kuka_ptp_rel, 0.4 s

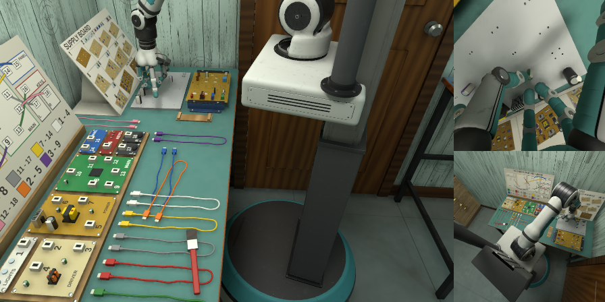R joints 13 51 93 0 36 -29, 618 -123 842, 0 0 -100, 96 28 0, 17, tips 0 -17 147, 113 -37 129, 10 14 147, -10 13 146, -111 -36 131. Torso joints 742. Base. Camera -31 914 1461, 24 -74 -62, -95 -32 1

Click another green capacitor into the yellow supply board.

PTP_REL {A1 -0.02, A2 0.74, A3 -0.46, A4 0.00, A5 -0.28, A6 0.02}
GRIP(17.5)
